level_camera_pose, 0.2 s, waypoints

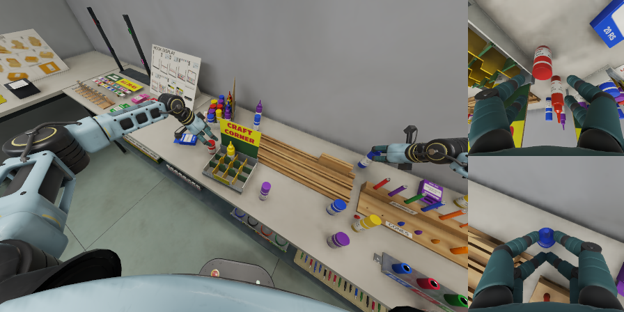R 569 480 384, 9 81 58, 99 0 -16, 16, tips 18 -15 131, 19 17 131, -19 6 128, -19 -6 128. L -114 491 506, 42 88 23, -49 1 87, 62, tips 19 39 131, 19 -39 131, -19 -39 131, -19 39 131. Base. Camera 597, 0 78 62, 100 0 0
R642620346509581558599500484016t500500500i500500500m500500500r500500500 L472623376542588523451501587062t500500500i500500500m500500500r500500500 B500500500

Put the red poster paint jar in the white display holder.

R642620346510581558598500482001t500513495i500480492m500490495r500510495 L476624377542588524451500587062
